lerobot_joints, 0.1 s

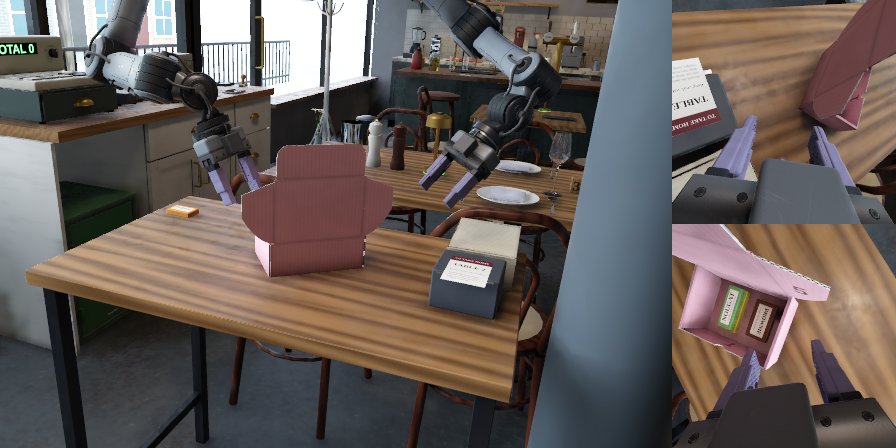R joints 7 22 -28 100 -63 -50 58, 404 -75 975, 21 38 -90, 64 -75 -17, 61. L joints 28 45 -32 65 -73 6 24, 486 303 1000, 11 -66 -74, -87 -42 25, 61. Torso joints 662. Camera 1486 -93 1305, -92 18 -34, 17 98 5
{"right_j1.pos": 7.1, "right_j2.pos": 21.9, "right_j3.pos": -27.9, "right_j4.pos": 99.5, "right_j5.pos": -63.3, "right_j6.pos": -50.1, "right_j7.pos": 58.5, "right_grip.pos": 65, "left_j1.pos": 28.3, "left_j2.pos": 44.8, "left_j3.pos": -32.3, "left_j4.pos": 64.7, "left_j5.pos": -73.4, "left_j6.pos": 5.7, "left_j7.pos": 24.0, "left_grip.pos": 65, "t1.pos": 661.8}

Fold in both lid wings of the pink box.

{"right_j1.pos": 12.6, "right_j2.pos": 26.0, "right_j3.pos": -24.4, "right_j4.pos": 91.5, "right_j5.pos": -70.8, "right_j6.pos": -34.7, "right_j7.pos": 48.2, "right_grip.pos": 68, "left_j1.pos": 28.3, "left_j2.pos": 44.8, "left_j3.pos": -32.3, "left_j4.pos": 64.6, "left_j5.pos": -73.5, "left_j6.pos": 5.6, "left_j7.pos": 24.0, "left_grip.pos": 65, "t1.pos": 661.8}
